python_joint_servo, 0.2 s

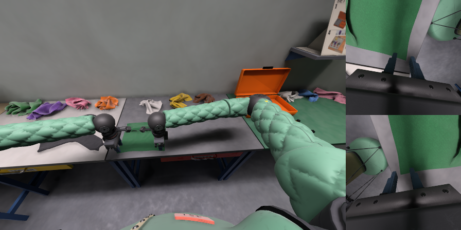R joints 72 28 -94 127 69 -89 10, 504 34 844, 0 0 -100, 100 -1 0, 34. L joints 77 66 -100 135 70 -79 -18, 512 271 844, 0 0 -100, -100 0 0, 34. Torso joints 678. Base. Head -5 44. Camera 143 -4 1441, 71 -6 -70, -9 -100 0
right.servo_j([1.264, 0.493, -1.647, 2.210, 1.211, -1.557, 0.169])
right.gripper.move(0.034)
left.servo_j([1.347, 1.147, -1.740, 2.358, 1.230, -1.377, -0.322])
left.gripper.move(0.034)
torso.move(0.678)
base.move(0.000, 0.000, 0.000)
head.move(-0.088, 0.767)

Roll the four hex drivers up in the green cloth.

right.servo_j([1.247, 0.495, -1.661, 2.200, 1.186, -1.546, 0.162])
left.servo_j([1.325, 1.143, -1.749, 2.346, 1.205, -1.361, -0.322])
